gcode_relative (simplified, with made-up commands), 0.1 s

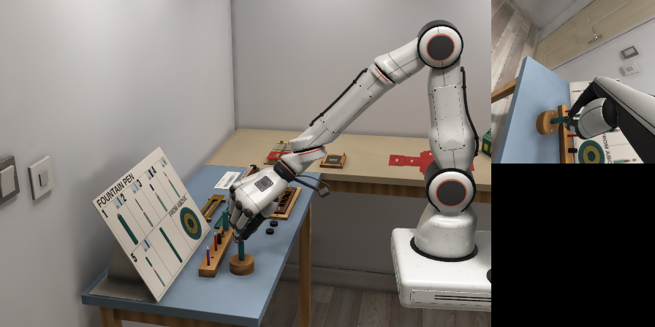R 589 37 104, 40 -19 -90, 62 78 11, 0, tips 21 54 176, 23 81 178, 9 64 89, -14 61 79, -31 59 72. Base. Camera 358 1523 863, 13 -93 -35, -99 -13 -3

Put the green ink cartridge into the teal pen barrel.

G91 G1 X0.0 Y0.0 Z0.0 A0.0 B0.0 C0.0 S1.5
M100 (thumb) 0.0 -2.6 0.0
M100 (index) -0.4 2.4 0.0
M100 (middle) 0.0 -0.5 1.1
M100 (little) -0.3 -0.5 1.0
